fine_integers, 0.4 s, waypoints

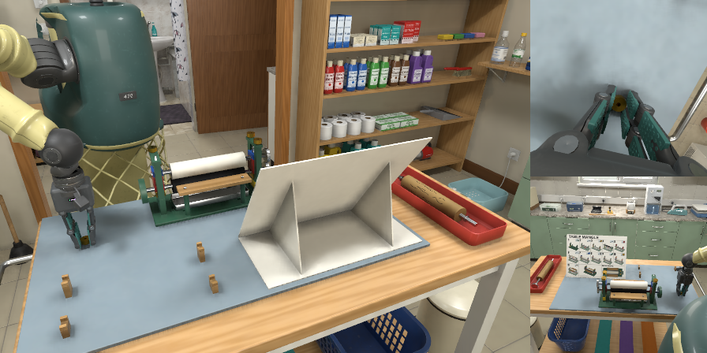R 628 -313 893, 0 0 -100, -29 -96 0, 20. Base. Camera 1475 -445 1439, -68 57 -46, 64 77 0
62784,-31316,89261,31037,-4564,4,1995,0,0,0

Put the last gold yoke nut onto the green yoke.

62831,-31336,90717,31189,-3341,0,1169,-4,0,3
